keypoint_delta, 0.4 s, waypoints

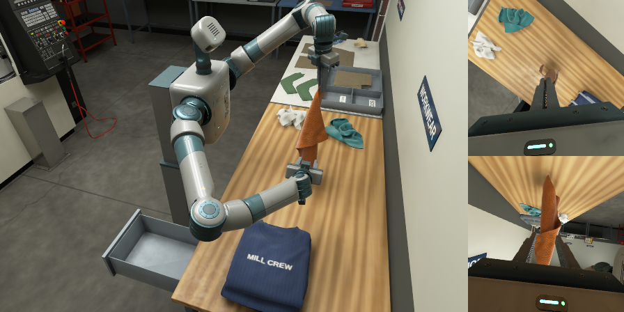R 285 826 965, 30 35 89, -95 0 33, 51. L 351 599 1163, 15 98 9, 47 0 -88, 3. Base. Camera 1941, -1 63 77, 100 2 0

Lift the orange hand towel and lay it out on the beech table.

R501500500500500500500500499 L502498508495500481505500495 B500500500
